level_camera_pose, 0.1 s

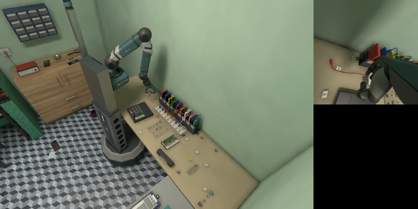R -53 1097 1182, -27 96 -4, 96 27 11, 12, tips 17 28 107, 17 66 108, 6 44 74. Base. Camera 1249, 1 73 69, 100 -1 0
R487774545473596496596527511012t500500500i500500500m500500500 B500500500

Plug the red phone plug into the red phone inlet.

R483779556476597509597524501012m500500501
